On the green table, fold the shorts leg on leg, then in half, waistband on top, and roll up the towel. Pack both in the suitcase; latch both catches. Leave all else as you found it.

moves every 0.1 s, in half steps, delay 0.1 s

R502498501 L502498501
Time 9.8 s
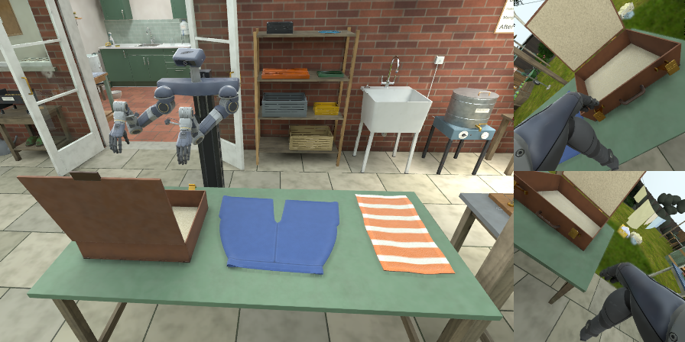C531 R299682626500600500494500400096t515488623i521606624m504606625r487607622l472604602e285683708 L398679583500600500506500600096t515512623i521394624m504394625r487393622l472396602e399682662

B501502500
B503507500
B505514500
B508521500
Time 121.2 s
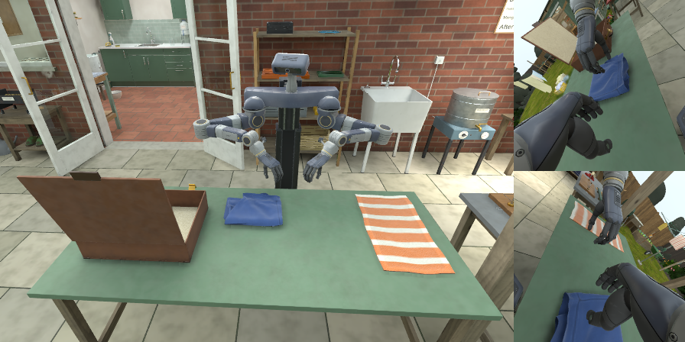C531 R521697558502599490589493454050t515514624i521579625m504580625r487579622l472581609e424649609 L573698555496599490593508537050t515486624i521421626m504420626r487420622l472418609e668657598

B492567500
B492569500
B492570500
B492570500
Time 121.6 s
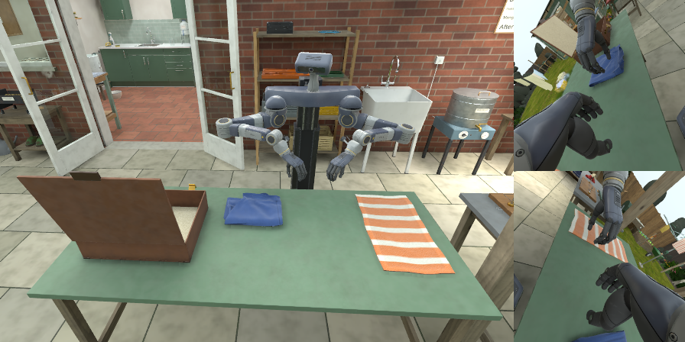C531 R552697559502599490589493454050t515514624i521579625m504580625r487579622l472581609e454649611 L603698557496599490593508537050t515486624i521421626m504420626r487420622l472418609e698657599

B492570500
B492569500
B492567500
B493565499
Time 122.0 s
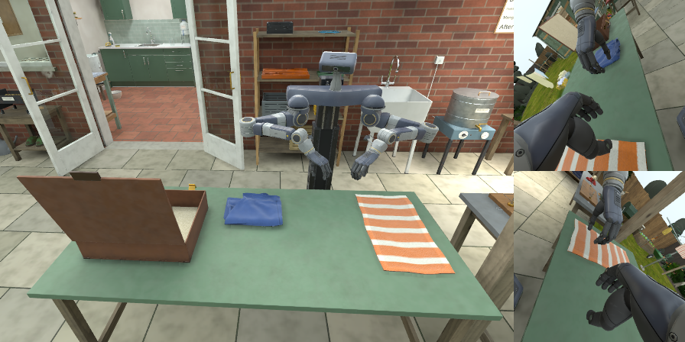C531 R584697561502599490589493454050t515514624i521579625m504580625r487579622l472581609e486649612 L635698559496599490593508537050t515486624i521421626m504420626r487420622l472418609e730657601

B493563499
B493561500
B493557500
B494552500
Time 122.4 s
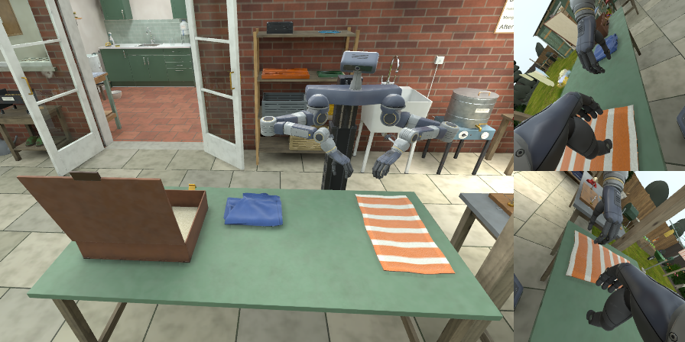C531 R612697563502599490589493454050t515514624i521579625m504580625r487579622l472581609e515649614 L663698560496599490593508537050t515486624i521421626m504420626r487420622l472418609e758657603

B495548500
B495543500
B495538500
B496532500
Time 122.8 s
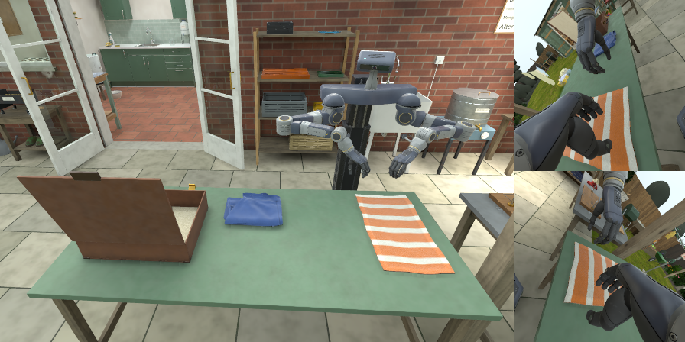C531 R633697564502599490589494454050t515514624i521579625m504580625r487579622l472581609e537649615 L684698561495599490593508537050t515486624i521421626m504420626r487420622l472418609e780657604

B497526500
B498520500
B499514500
B499507500
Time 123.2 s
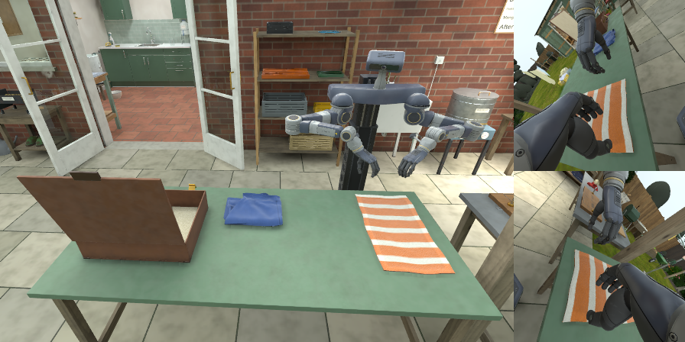C531 R643697564502599490589494454050t515514624i521579625m504580625r487579622l472581609e549649616 L694698562495599490593508537050t515486624i521421626m504420626r487420622l472418609e792657604

hold
hold
hold
hold
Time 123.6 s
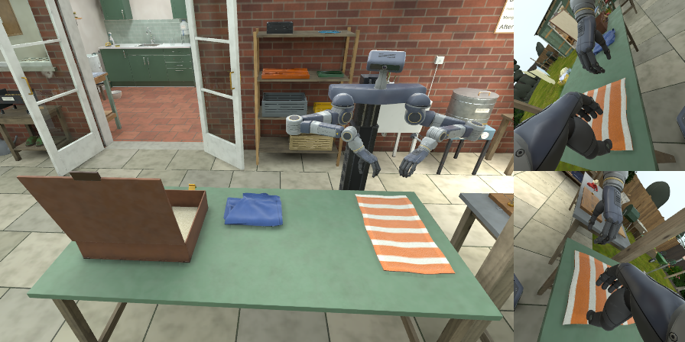C531 R644697565502599490588493454050t515514624i521579625m504580625r487579622l472581609e551649616 L696698562496599490593508537050t515486624i521421626m504420626r487420622l472418609e794657605

hold
R502500501500502500500i500501500r500501500l501501500 L502500501500498500500t500501500i500499500
R500502502500506500500t500499500i500502500m500501500r500502500l501502500 L500502502500496500500m500499500r500499500l500499500
R500504500500510498500 L498506500500492502500
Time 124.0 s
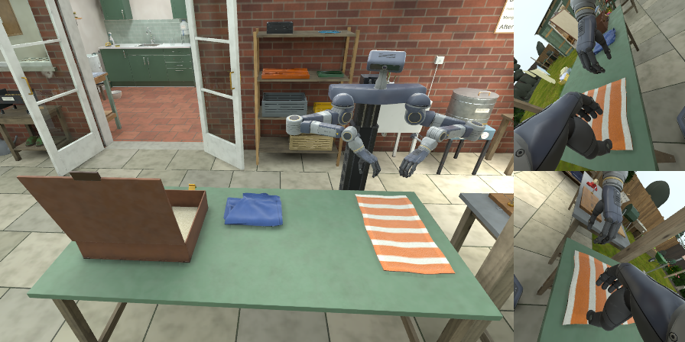C531 R645698564502599490588493453050t515514624i521579625m504580625r487580622l472582609e551649616 L696698562496599490592508538050t515486624i521420626m504420626r487420622l472418609e794657605

R500508498501512498500t500498500i500502500m500502500r500502500l500502500 L498508499501486504500t500502500i500498500m500498500r500498500l500498500
R500510498501516498500 L500510498503482503500
R500512498501522496500t500498500 L499512496503480503500r500498500
R500514498501526496500m500501500 L499514496503478503500
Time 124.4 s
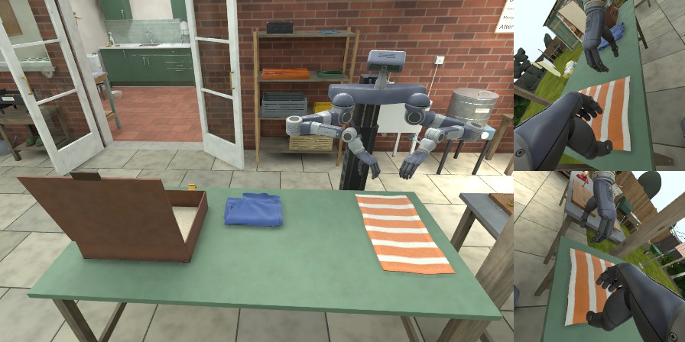C531 R645700564503600491582492443054t515513624i521581625m504581625r487582622l473584609e551650616 L696700561495599491587509548054t515488624i521419626m504419626r487418622l472416609e794659605

R500516498501526496500i500501500m500501500r500501500l500501500 L497516497503476503500t500501500i500499500m500499500l501499500
R499520496503528495500t500499500 L497518497503472503500
R499520496503530495500t500499500i500502500m500501500r500502500l500501500 L499520496503470503500t500502500i500498500m500498500r500499500l500498500
R501520496501532496500m500501500e511538493 L499520494501470504500l500499500
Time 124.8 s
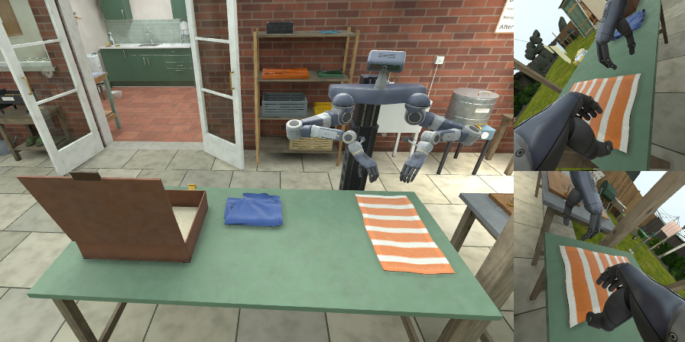C531 R644704563505600492568491427056t515511624i521582625m504582625r487583622l472585609e551656617 L695704560493599492575510565055t515488624i521418626m504418625r487417622l473415609e793665606

R501522496501532496500t500498500m500502500l500501500 L499522494503470505500t500502500r500498500l500499500
R501524496503532495500 L497522495503468505500m500499500e483538498
R501524496503534493500i500502500r500501500l500501500 L496524493503468503500i500499500m500499500r500498500l500499500
R499524496503532495500m500501500l500501500 L497524495503470503500t500501500
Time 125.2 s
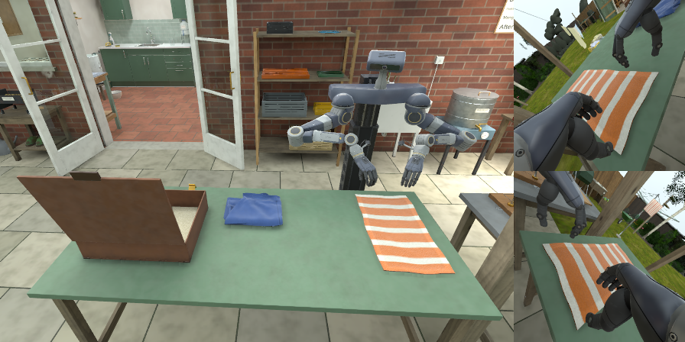C531 R645709561507599492547490412059t515510624i521583625m504584625r487584622l472586609e554666616 L694709558491599493557511581059t515490624i521417626m504416625r487416622l473414609e789673606

R499524496501530496500t500499500m500501500r500502500l500501500 L499524494503470505500t500501500i500498500m500498500l500499500
R499524496501530496500l500501500 L499524494503472505500m500499500l500499500
R501524496503528495500t500498500i500501500m500502500r500502500l500501500 L497524495503474503500t500502500m500498500r500499500l500499500
R501524496503524497500 L497524497502478501500m500499500
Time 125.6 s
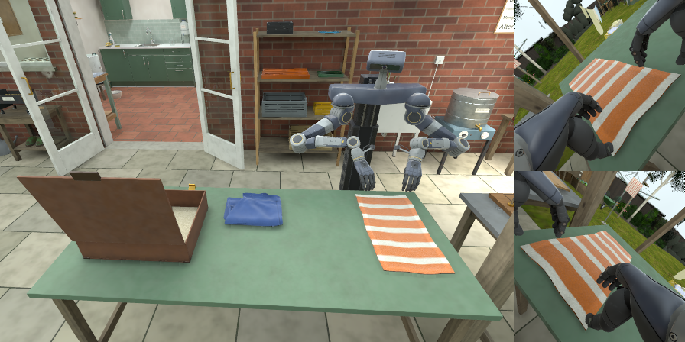C531 R645715560509599492524490403061t515509624i521585625m504585625r487586622l472588609e559677617 L694715556489599493537510592061t515491624i522415626m504415625r487415622l472412609e784683607

R499524496501522498500t500498500i500502500l500501500 L497524497502480501500i499499500r500498500l500499500
R500522498500518498500e514522499 L497522497501482504500m500499500
R502520500500514498500m500501500r500501500l500501500 L498520499500486502500t500501500i500498500l500499500
R502520500501510498500t500499500 L498520499500490502500m500499500
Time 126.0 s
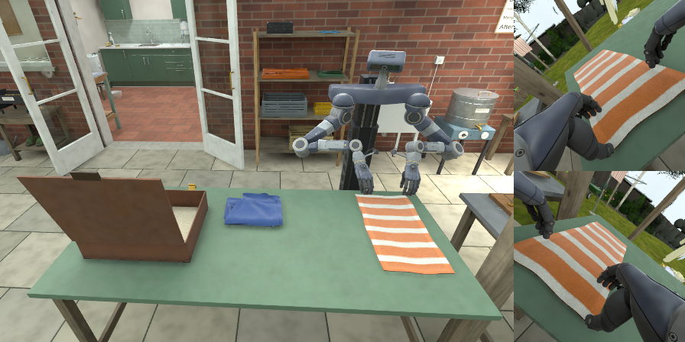C531 R645720559510599492508491401064t515507624i521587625m504586625r487587622l472589609e563684616 L693720555488599493522509597063t515492624i521414626m504414625r487413622l472411609e779690608

R501520498502506500500 L498520499500494502500t500501500m500499500
R501518498 L498518499
R502518500 L496518501
R502520501 L496520501e498500499
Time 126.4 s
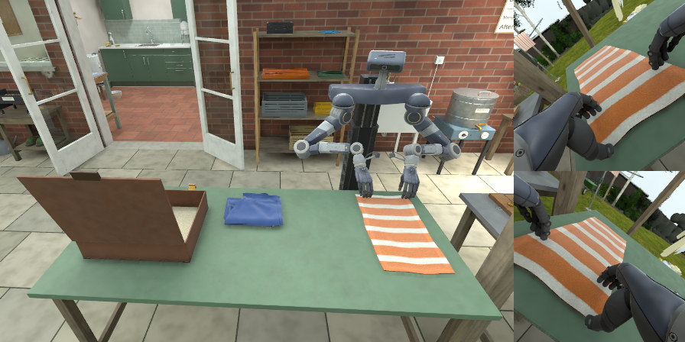C531 R645725558510599492504492400065t515507624i521587625m504587625r487587622l472590609e565687617 L692725555487599493519509598065t515493624i521413626m504413625r487413622l472410609e777693609

R504520501 L496520501e498500499
R504518501 L496518501
R504514501 L498516500
R502510500 L498512500
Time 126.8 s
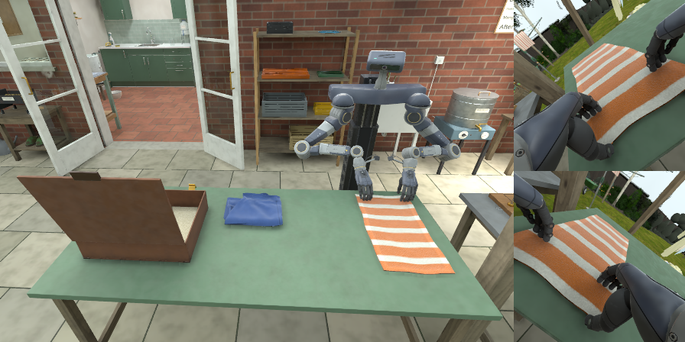C531 R646729558510599492505492400065t515507624i521587625m504587625r487587622l472590609e566689618 L692729554488599493519509598065t515493624i521413626m504413625r487413622l472410609e777694610

R502508501 L498506500
R502504501
hold
hold
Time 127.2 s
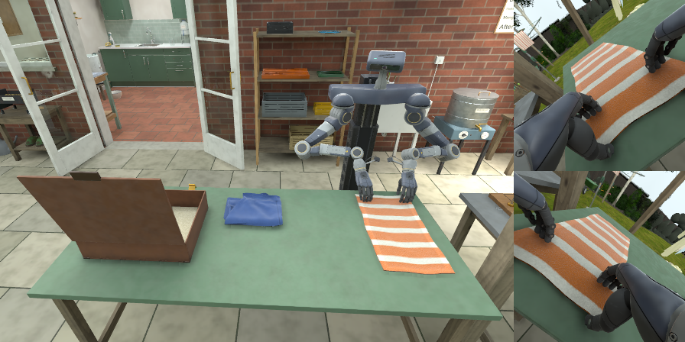C531 R646731558510599492505492400065t515507624i521587625m504587625r487587622l472590609e566690618 L691730554488599493519509598065t515493624i521413626m504413625r487413622l472410609e777694610

hold
R499504502500502500500 L499506502501500498500
R497510503 L499512502503500497500
R498510500 L499510502
R498510500t500501500i500499500r500497500l501497500 L500510502t500498500i500502500m500502500r500502500l500502500
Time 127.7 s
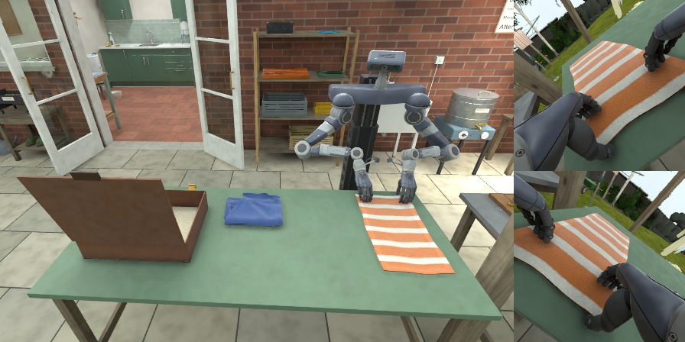C531 R646731558511599492504492400066t515506624i521587625m504587625r487587622l472590609e567690619 L691731554489599495519507598065t515493624i521413626m504413625r487413622l472410609e776694609

R500510500500500500500t500506500i499497500m500499500r500494500l501494500 L500510500t501495500r500505500l500506500
R499510496t501511500i499494500m500497500 L499510496t501489500i500505500m500504500r500505500
R499510494498500500500t501520499i499490500m500494500r500496500l500497500 L501510494t502479498i499510499m500506499r500505500l500504500
R498510492t502523498i500490499m500494499r500498500l499498500 L501510494496498501500t502476498i499510499m500506499
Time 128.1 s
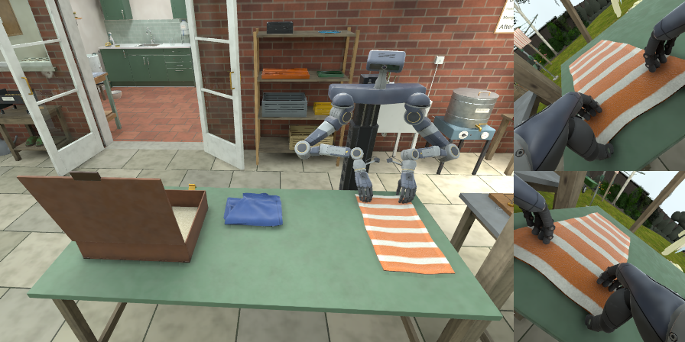C531 R646732558511599493504493400062t515507624i521583625m504586625r487582622l473584609e567690618 L691732555489599496519506598062t514492624i521416626m504415625r487417622l472416609e775694609

R498510492t502530496i500487499m500491499r500496500l500497500 L500510492t503469494i500514498m500509498r500504500l500503500
R498508492496500499500t502525495i500488498m500490499r500493500l500493500 L498508492496500501500t502477495i500513499m500511499r500507500l500507500
R499506494t501512498m500491500r500491500l500492500 Lt500490498i500509499r500508500l500508500
R500504498498502500500t500501500i500495499m500493500r500492500l500492500 L500504500498500500500t499501501i500504500m500507500r500507500l500508500
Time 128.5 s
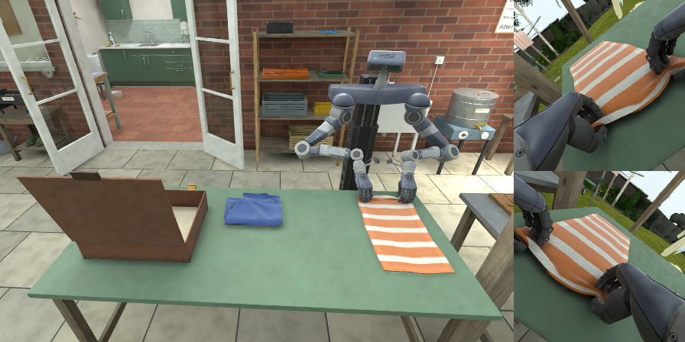C531 R646732556511599491504491401019t517538620i521568624m504576624r487576622l473578609e567690619 L691732553489599493519509598018t517461619i521431624m504424624r487424622l472422609e775695609

R500504500498502500500t499493502i500501500m500497500r500497500l500496500 L500504500t499507503i500499501m500503501r500503500l500503500
Rt498487504i500505502m500499501l500500499 L500504498t499512503i500497501m500501501l501500500
R500504500500500500500t498485503i500507502m500501501r500502500l500503500 L500504498500498500500t499515503i500494501m500499501r500498500l500497500
R500504498500500500500t499489502i500503501m500498501r501500500l500501500 L500504498498498500500t499510502i500497501m500501501r499500500l500500499
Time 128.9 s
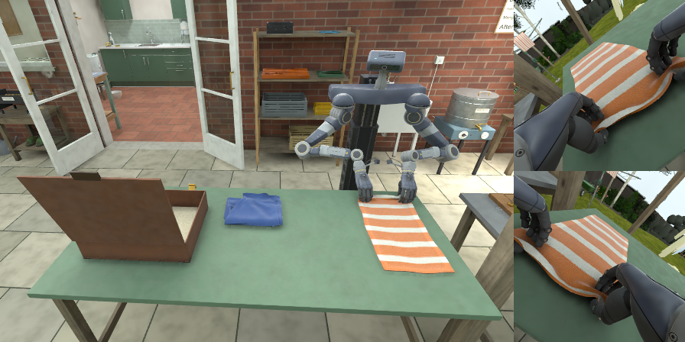C531 R646732555511599489503489401023t516532622i521569625m504572624r487571622l473573609e567691619 L690732552488599492519510598023t516468622i521432625m504428624r488429622l473426609e775695609

R500506498498500500500t499489502m500498501 L500506498498500500500t499510502r500501500l500501500
R500506498t499494502i500497500m500497501r500497500l500496500 L500506498t499505502i500502500m500503501r500503500l500503500
R500506498498500500500t500499501i500498500m500501500r500495500l500494500 L500508498498500500500t500499501m500501500r500505500l500505500
Rt500509498i500494499m500499499 L500508498t501489498i500507498m500502499l500505500
